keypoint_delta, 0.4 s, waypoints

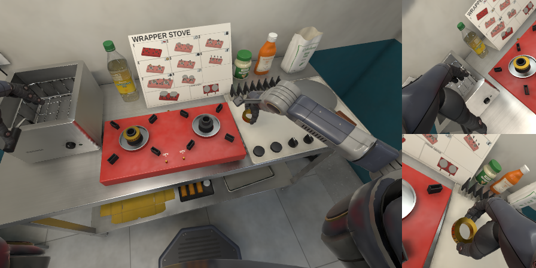R 188 552 441, 0 100 0, -3 0 100, 49, tips 15 14 124, 24 77 126, 7 78 125, -10 42 56, -22 42 51. L -424 355 270, 0 100 0, -8 0 -100, 96, tips 15 12 123, 21 -106 124, 4 -106 125, -13 -107 122, -28 -104 102. Base. Head -7 57. Camera 667, 0 84 54, 100 0 0

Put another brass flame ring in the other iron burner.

R386473487505500515492500484t501519497i499490499m500490498r499499501l501500500 L500500500 B500500500
